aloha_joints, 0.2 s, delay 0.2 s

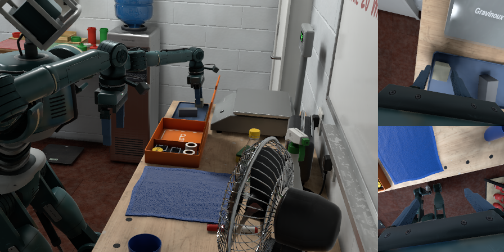R joints 135 55 -107 117 -58 97 -120, 351 -224 1122, 0 0 -100, 0 -100 0, 110. L joints 83 56 -72 17 82 -84 -42, 480 687 919, 13 1 -99, -3 -100 -1, 50. Torso joints 374. Base. Camera 685 -1337 1612, -11 92 -38, 99 14 4
[1.445, 0.985, -1.254, 0.291, 1.430, -1.460, -0.740, 0.45, 2.362, 0.965, -1.868, 2.048, -1.017, 1.699, -2.090, 1.00, 0.374, 0.000, 0.000, 0.000]

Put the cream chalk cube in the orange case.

[1.445, 0.983, -1.254, 0.289, 1.430, -1.460, -0.744, 0.27, 2.362, 0.966, -1.868, 2.048, -1.017, 1.699, -2.090, 1.00, 0.374, 0.000, 0.000, 0.000]
